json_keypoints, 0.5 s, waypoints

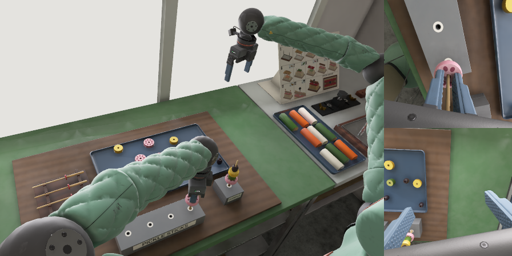R 762 -337 1197, 0 0 -100, 0 -100 0, 110. L 541 80 1007, 0 0 -100, 72 -69 0, 15. Base. Camera 208 533 1809, 48 -56 -67, -68 -72 12
{"right": {"points": [762.3, -337.5, 1317.4, 762.1, -272.4, 1197.4, 762.0, -402.4, 1197.3]}, "left": {"points": [541.3, 80.3, 1126.8, 553.6, 68.2, 1006.8, 528.5, 92.1, 1006.8]}, "base": [0.0, 0.0, 0.000]}

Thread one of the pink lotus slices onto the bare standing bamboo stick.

{"right": {"points": [762.3, -337.5, 1317.4, 762.0, -272.4, 1197.5, 762.0, -402.4, 1197.4]}, "left": {"points": [553.3, 92.7, 1128.2, 553.5, 67.0, 1009.7, 528.5, 90.9, 1009.6]}}
